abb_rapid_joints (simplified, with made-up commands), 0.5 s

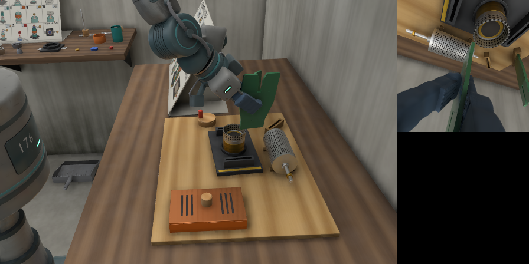R joints 7 43 111 -50 -23 37, 701 -3 1003, 66 22 -72, -22 97 10, 4. Torso joints 307. Base. Camera 569 -651 1362, 1 84 -55, 100 -3 -4
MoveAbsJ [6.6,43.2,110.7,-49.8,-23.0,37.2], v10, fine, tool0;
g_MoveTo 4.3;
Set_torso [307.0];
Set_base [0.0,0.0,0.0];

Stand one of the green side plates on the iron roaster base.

MoveAbsJ [10.3,46.0,115.2,-35.3,-26.2,26.1], v150, fine, tool0;
g_MoveTo 0.0;
